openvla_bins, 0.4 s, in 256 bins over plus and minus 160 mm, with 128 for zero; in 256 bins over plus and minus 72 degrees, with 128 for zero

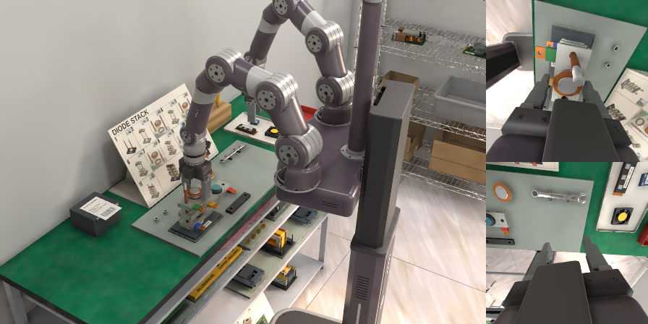R 42 -175 2301, 0 83 56, 30 -53 79, 63. L -148 97 2011, 1 84 55, -84 -29 46, 66. Base. Camera 1324, 0 -83 -55

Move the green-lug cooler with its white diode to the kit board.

128 128 128 128 128 128 170 128 129 128 129 128 128 71 128 128 128
